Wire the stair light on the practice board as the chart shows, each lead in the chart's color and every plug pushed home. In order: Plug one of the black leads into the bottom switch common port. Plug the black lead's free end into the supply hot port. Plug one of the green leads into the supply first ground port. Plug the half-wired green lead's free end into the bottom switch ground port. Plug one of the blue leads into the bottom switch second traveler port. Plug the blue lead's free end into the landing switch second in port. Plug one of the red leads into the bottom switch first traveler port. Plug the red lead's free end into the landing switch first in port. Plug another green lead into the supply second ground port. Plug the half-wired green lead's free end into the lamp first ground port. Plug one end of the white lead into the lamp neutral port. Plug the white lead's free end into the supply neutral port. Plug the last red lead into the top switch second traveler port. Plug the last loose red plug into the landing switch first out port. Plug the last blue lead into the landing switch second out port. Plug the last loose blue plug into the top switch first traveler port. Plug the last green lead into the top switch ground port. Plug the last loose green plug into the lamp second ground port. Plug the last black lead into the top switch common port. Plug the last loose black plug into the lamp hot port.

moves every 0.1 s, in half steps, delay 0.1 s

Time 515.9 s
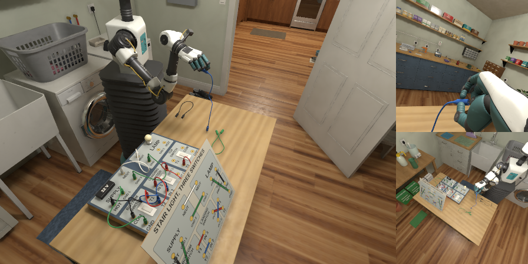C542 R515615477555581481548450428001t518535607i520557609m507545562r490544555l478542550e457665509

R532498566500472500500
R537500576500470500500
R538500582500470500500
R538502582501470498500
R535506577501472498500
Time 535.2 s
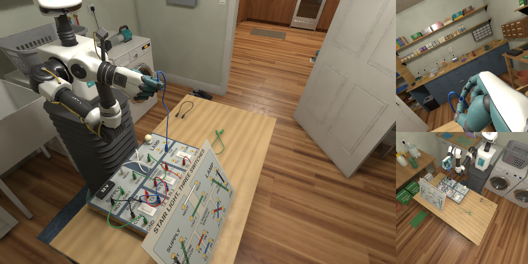C542 R477587401578542547556487419002t519535605i519557607m507545563r490543555l478542550e416649417

R525504563501446491500t501512494i502488493
R519512568503442492500t501514493i503487492
R507520571505442496500t501516491i503485490
R497530571506444502500t502517490i504484489
R487540569507446505500
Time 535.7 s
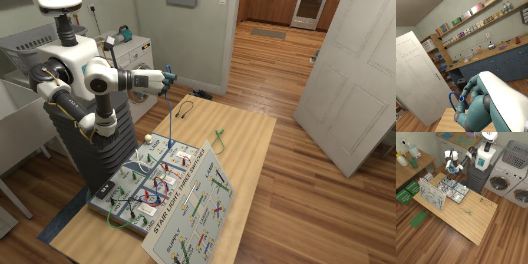C542 R482590418548537579587484454001t518535605i518557607m507545563r490543555l478542550e411652410

R480546564505448506500t502518491i504482489
R476552556504452508500
R474554548503458509500
R473556540502464511500
R476556532499470512500
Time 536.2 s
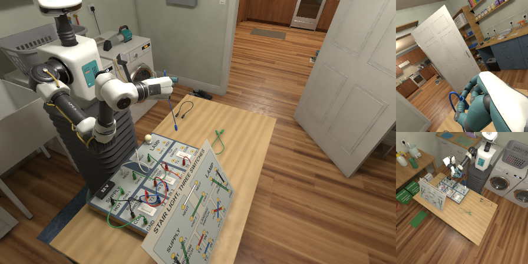C542 R475603434507534594600491496001t519535606i518557608m507545563r490543555l478542550e406657409

R479552520496476509500
R485546507495482507500
R494538491492488504500i504483488
R502534479491492503500t501513493i503486491m500500499
R509530470488496499500t500508496i502490494
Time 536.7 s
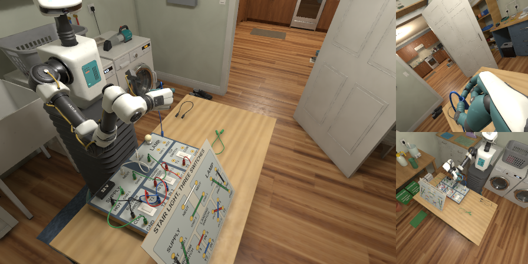C542 R470617437485537592599499516001t519536606i518557608m507545563r490543555l478542550e404661410

R514528461487500498500i502491494
R517530454485500497500
R521534449484500499500i502491495
R521540444482500498500m500500501
R522546443482500498500t501510495i502489493
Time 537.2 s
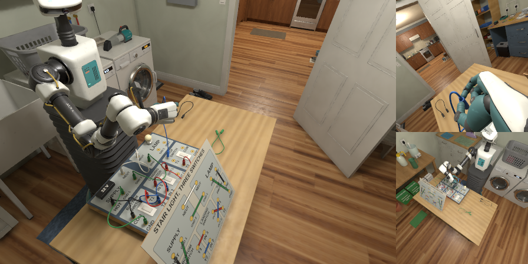C542 R474627425484547587598500518001t518535606i519557608m507545562r490543555l478542550e404658406

R522554443483502496500t501512494i502487492
R521560444483502496500t501514492i503486490
R518566449483500496500t501516491i503484489
R517572458485500497500t502518490i503483488
R515578464487500498500i504482488
